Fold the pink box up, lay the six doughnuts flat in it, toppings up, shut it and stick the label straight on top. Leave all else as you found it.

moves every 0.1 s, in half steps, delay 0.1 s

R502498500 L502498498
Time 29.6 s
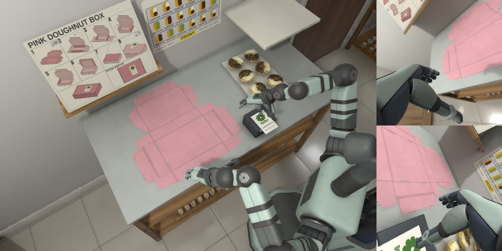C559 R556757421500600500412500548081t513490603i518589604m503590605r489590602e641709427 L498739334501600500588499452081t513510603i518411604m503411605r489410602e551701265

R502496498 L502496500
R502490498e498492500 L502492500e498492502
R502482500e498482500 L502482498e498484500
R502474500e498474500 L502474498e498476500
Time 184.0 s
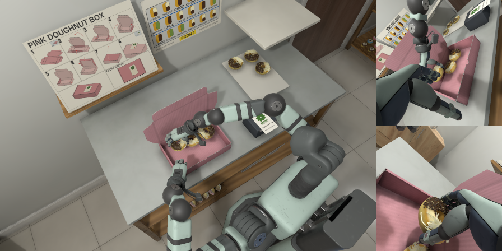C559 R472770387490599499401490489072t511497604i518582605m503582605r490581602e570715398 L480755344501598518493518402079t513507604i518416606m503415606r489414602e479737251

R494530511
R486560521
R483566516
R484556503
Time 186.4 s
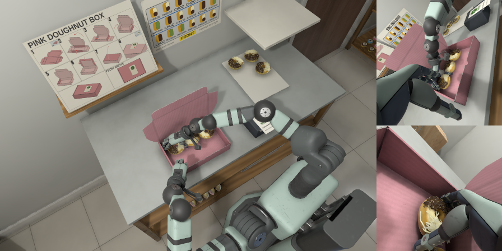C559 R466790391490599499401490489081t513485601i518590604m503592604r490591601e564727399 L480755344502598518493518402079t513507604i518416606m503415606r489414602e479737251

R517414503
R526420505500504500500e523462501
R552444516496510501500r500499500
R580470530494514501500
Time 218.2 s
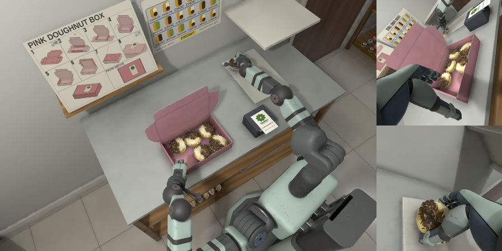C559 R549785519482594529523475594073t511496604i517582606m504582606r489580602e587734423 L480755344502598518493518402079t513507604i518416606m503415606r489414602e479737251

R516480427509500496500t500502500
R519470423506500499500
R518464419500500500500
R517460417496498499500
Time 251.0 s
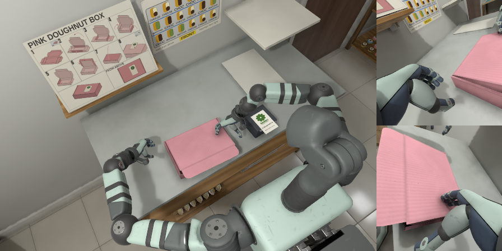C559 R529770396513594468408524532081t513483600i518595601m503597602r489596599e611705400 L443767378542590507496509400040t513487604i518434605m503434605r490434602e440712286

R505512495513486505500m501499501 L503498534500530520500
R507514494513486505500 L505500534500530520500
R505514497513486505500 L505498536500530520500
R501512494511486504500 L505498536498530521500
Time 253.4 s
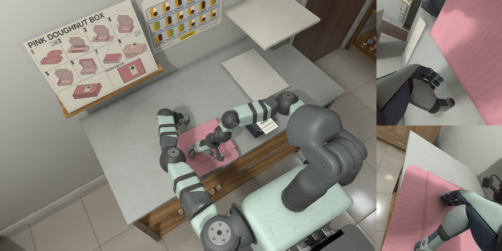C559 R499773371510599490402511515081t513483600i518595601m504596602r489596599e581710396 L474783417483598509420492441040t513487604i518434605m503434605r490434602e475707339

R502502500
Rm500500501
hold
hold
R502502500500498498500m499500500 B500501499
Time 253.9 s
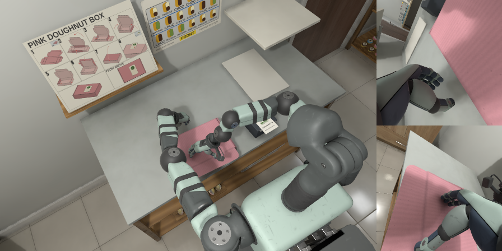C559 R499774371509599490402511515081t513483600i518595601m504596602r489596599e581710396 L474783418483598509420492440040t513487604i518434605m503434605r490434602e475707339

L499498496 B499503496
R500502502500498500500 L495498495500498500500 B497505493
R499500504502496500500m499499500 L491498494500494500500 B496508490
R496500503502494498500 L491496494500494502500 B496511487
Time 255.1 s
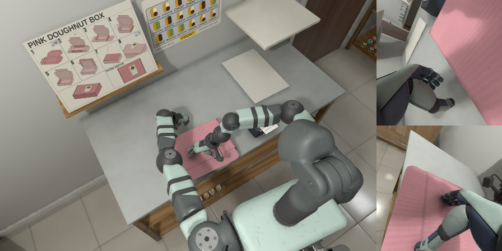C559 R499774371510599490402511515081t513483600i518595601m503596602r489596599e583709385 L473783417483598509420492441040t513487604i518434605m503434605r490434602e472708338

hold
hold
hold
hold
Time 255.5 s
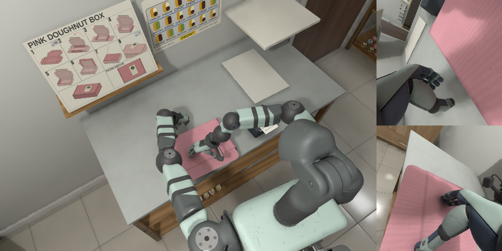C559 R499774372510599490402511514081t513483600i518595601m504596602r489596599e584709384 L474784418482598509420491440040t513487604i518434605m503434605r490434602e471708338

R506504489510504508500 L510500488500502500500
R508512482519510514500m499499500 L519500484500506500500
R512514477524512517500 L523500481500506500500
R512514477524510517500 L523500481500506500500
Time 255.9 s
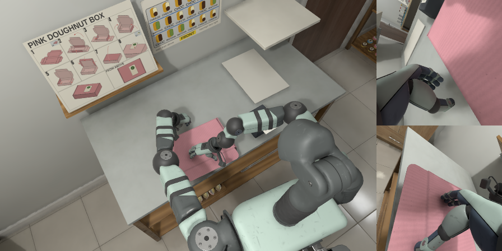C559 R500775370503600500402503520081t513483600i518595601m503597601r489596599e586711385 L476784416483598510418491443040t513487604i518434605m503434605r490434602e469708337

R509514484522508518500 L521504481500508500500
R504514491522504518500m501500500 L521504483500508500500
R502514498523502520500e531532493 L521502483500506500500
R500516502523500520500t502501501e531530493 L519500484500506500500
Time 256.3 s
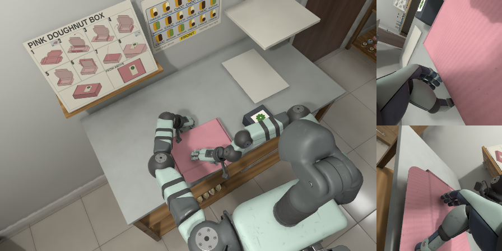C559 R500778368489598517404485523081t511482599i518595601m503595602r489596599e591716384 L480785413483598510416491447040t513487604i518434605m503434605r490434602e465708335

R500520508523500522500 L512500489
R502520510521502524500t503502501
R512508491515502525500t504503501
R524496466509502525500
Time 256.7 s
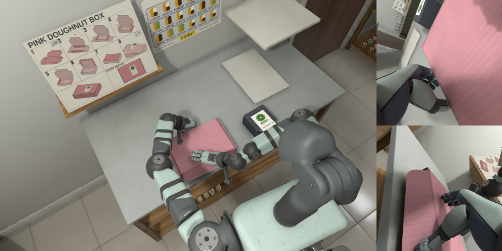C559 R500781369476592532408468521081t513482599i518595601m504595602r489596599e596721383 L482785411483598511415491449040t512487604i517435605m503434605r490434602e463708333

R530494449507502525500t502503501e500546480
R535500442505502523500t501502501e497570466 Li501500500
R527508462504502518500t500501501
R508512490502500510500t498499500
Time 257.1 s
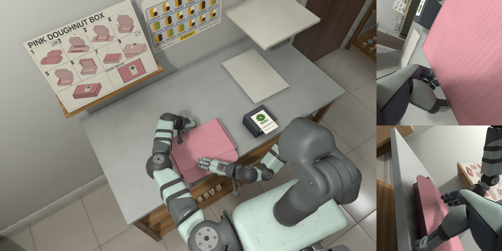C559 R507781358462586535414453521081t515485600i518595601m504595602r489596599e596730379 L482785411484598511414491449040t512487604i517435605m503434605r490434602e463708333

R493508518499500506500
R485496536499500506500
R485482538498500509500
R490470529494500511500
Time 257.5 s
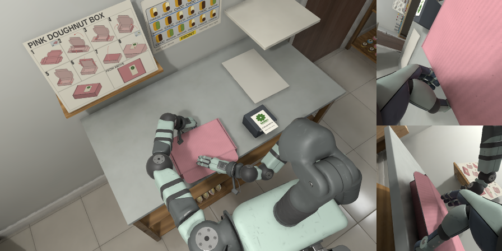C559 R505781363458584535417449522081t514483600i518595601m504595602r489596599e597730379 L482785411483598511415491449040t513487604i518435605m503434605r490434602e463708334

R490460529496500511500t498501500
R486458531498500509500
R482462532502500500500t496502500
R478468533506498491500t495502500
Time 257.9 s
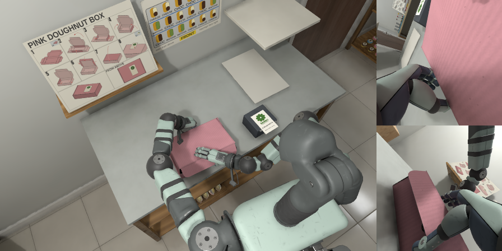C559 R502773370453582533420444524081t516482600i518595601m504595602r489596599e600724382 L482785412483598511415491449040t512487604i517435605m503434605r490434602e464708334

R476480530509498484500t495502500e489454515
R477494527512500477500t495502500e482464510
R481504518515500472500t496501501 Lt501500501i501499501
R485508505516498468500
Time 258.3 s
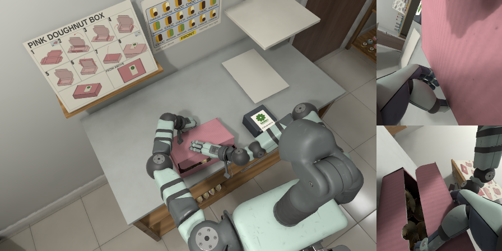C559 R498770376464585539413454520081t513483599i517597600m504595602r489596599e597714385 L482785412483598511415491449040t512487604i517435605m503434605r490434602e463708334

R487514499513498463500i502496501
R491518496508500461500t497503501i503494503e463520489
R496520493506500460500i503494503e458536482 Lt502499500i500501500
R500518490502500461500t496504501i503494503e450542476
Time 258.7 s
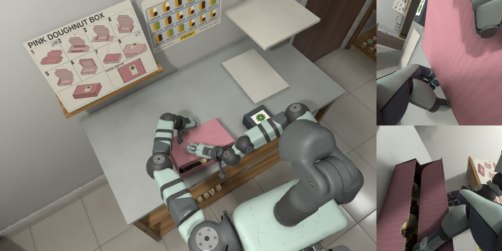C559 R496773376486588545405476518081t514481599i515598599m504595602r489596599e589713385 L482785412483598511415491449041t512488605i518433606m503434605r490434602e463708334

R501514494500500469500t497505501i504495502r500498501 Li500501499
R502510500t497510503i503493503m500498501r500495502 Lt502499499
Rt496510503
R500506502501498494500t496511504i503492504m500498501
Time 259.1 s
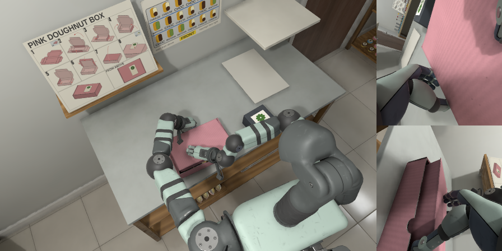C559 R496775375499589546402489518081t518483599i514598599m503595602r489593601e583719381 L482785411483598511415491449039t512486604i517435605m503434605r490434602e464708334

R500504502t495512504m500497501
Rt495513504i503491504
Rt495513504 Li501499500
Rt494514504i503490504 Lt502501500
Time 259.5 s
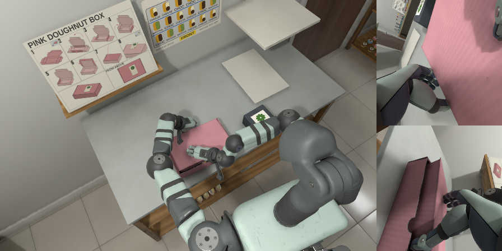C559 R497775375499589546402490518081t519484600i514598599m503594603r489592601e582719381 L482785412483598511415491449039t512486604i517435605m503434605r490434602e464708334

Rt494511503i503492503
Rt494507502i503493503m501499500
Rt494506502i503494503m501500500 Lt502501501
Rt494504501i503495502
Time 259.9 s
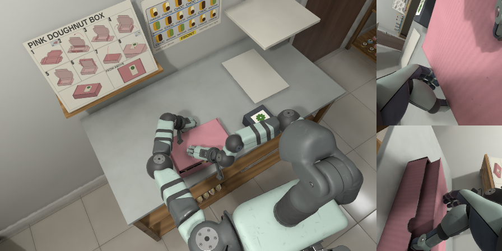C559 R496775375499589546402490518081t519485601i514598599m503594603r489592601e582719381 L482785412483598511415491449039t512486604i518435605m503434605r490434602e464708334

R501504496494500493500t495503501i502496502m500501499 Lt503501501
R507506486485502487500t496501500i502497502m500502499r500503499
R510508481476502483500t497497498i502499501m501504498r500506497 Li501499501
R512506487473504487500t497496498i503499500r500507496e492514493 Lt502500500
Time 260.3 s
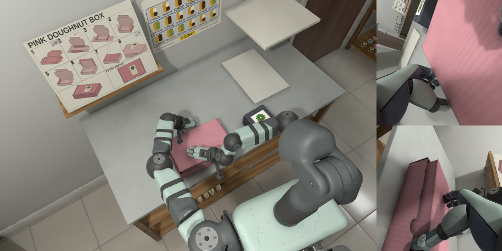C559 R497776373504592539402495521081t519484600i514599599m503595602r489593601e581721380 L482785411483598511415491449041t514488605i518434605m503434605r490434602e464708334

R511506494470504494500t496496498m501503499 Lt500500499
R510510498469502498500t496498499i503498501 Lt498499499
R510510498471502498500i503498502 Li499501499
R510510498471504498500i503498501
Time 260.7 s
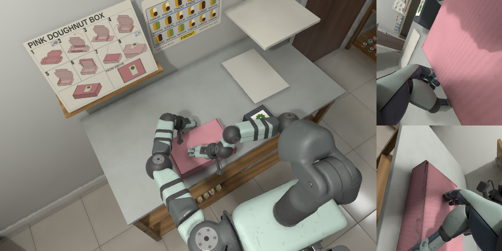C559 R499777372507598518403503524081t513480598i517599598m503601599r489599597e582723380 L482785411483598511415491449041t514487604i518434606m503434605r490434602e463708333

R508510498475502499500i502497501m501496501
R506510499485500499500
Rm501494502
Ri500499501m501493503
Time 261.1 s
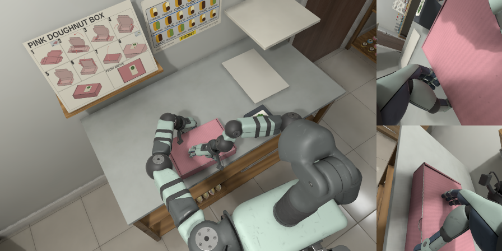C559 R500778372507600503403506524081t513480598i519597599m503603598r489599597e585723381 L482785411483598511415491449040t513487604i518435605m503434605r490434602e463708333

Rm501492503
Rm501491503
Ri499500500m501491503
Rm501491503
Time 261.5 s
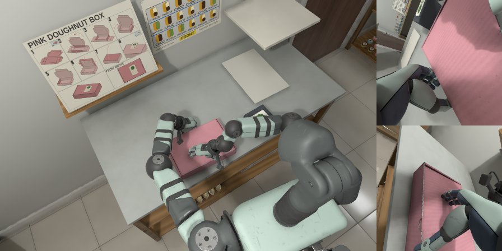C559 R500778372507600503403506524081t512480598i519597600m503601599r489599597e586723380 L482785411483598511415491449040t513487604i518435605m503434605r490434602e463708333

Rm501491503
hold
R505500497t500501501i500498501m500494503r500498501 L502492498t500502500i500498500m500498500r500498500
R506464499t500504503i500495503m500494504r500494503e491484504 L502458498t500506500i500494500m500495500r500494500
R508428500502500498500t500508505i500492505m500492505r500491505e486454513 L501422496t500509500i500491500m500492500r500491500
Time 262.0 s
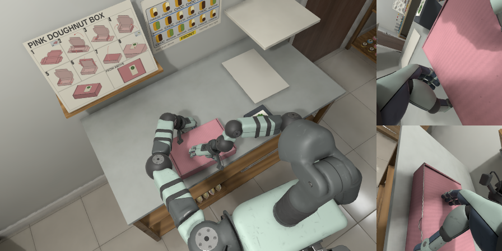C559 R500777372507600503403506524081t512481599i518596600m503597601r489598598e586723381 L482784411483598511414491449042t513488604i518433605m503433605r490433602e463708333

R522422506503504504500t500510505i500491505m500492504r500489504e509432523 L500410490500498498500t500508500i500492500m500492500r500492500
R544438513505510505500t500511503i500489503m500490502r500489502e538434527 L497416478502496498500
R571462526508514509500t500511502i500489502m500490501r500490501 L491434457503488493500
R590482532509516514500t500510501i500491500m500489500r500490500 L482454432502480491500e426504430
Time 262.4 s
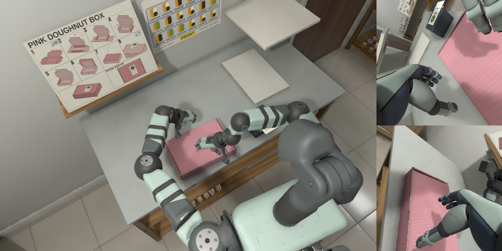C559 R507763374505600506404503529080t513493604i518584605m504586605r489585602e589711385 L482765408485598511416493447059t513496604i518425605m503425605r490424602e456698330

R600490537510518516500t500504500i500491500m500489500r500490500 L476470413502476489500
R601490536509520514500i500491500m500489500r500489500 L472476406503474487500
R600490537511520514500t500501500i500490500m500489500r500489500e629508473 L471480402503474485500
R600492537511520516500t500505500i500489500m500489500r500489500e635512453 L473480399505474485500
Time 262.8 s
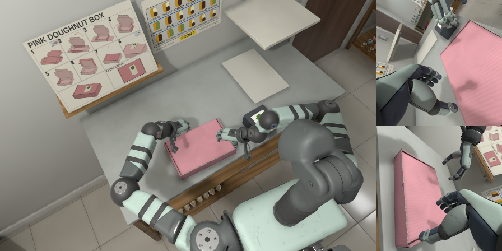C559 R528760383494599514410489542061t513499604i518572606m504572605r489571602e614710385 L475759390491599511427501431060t513496604i518424605m503424605r490424602e439700310

R600492537510520516500t500508500i500490500m500490500r500495500e636504439 L473480401505472485500
R600492537510518516500t500510500i500495500m500495500r500495500e631492422 L471478402503472487500
R600494538509518514500t500511500i500497500m500497500 L471480402503474487500
R600492538511520516500t500511500 L471480402503474485500
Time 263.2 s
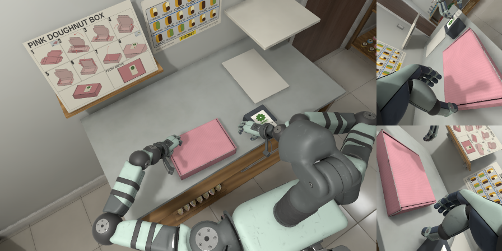C559 R550759392485596523419475553041t513508605i518562606m504562605r489563602e644711371 L469754368499599513444511418060t513496604i518424605m503424605r490424602e430701283

R598492539511520516500t500504500i500496500m500497500 L469482402503472485500
R598492539511520516500t501515498i499490498m500494499 L473482410503474487500
R598492539511520516500t500502500i500501500m499500500 L484488444500484492500
R600490540511520516500t500501500i500504500m500502500 L494496481
